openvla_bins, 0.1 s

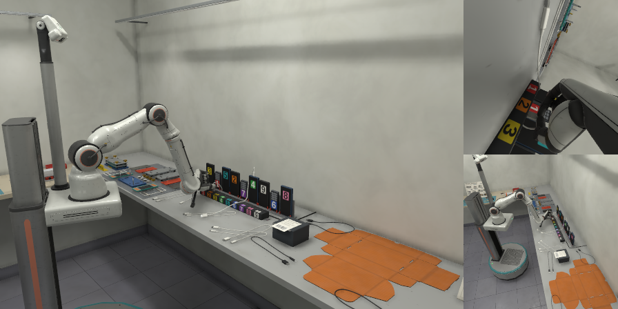R -104 178 2176, 76 11 64, -61 -20 76, 0, tips 24 56 155, 28 75 157, 10 64 89, -15 61 79, -32 60 72. Base. Camera 1538, -1 -97 -24

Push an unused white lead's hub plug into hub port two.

128 130 128 128 128 128 0 128 128 128 128 128 128 128 128 128 128 128 128 128 128 128 128 128 128
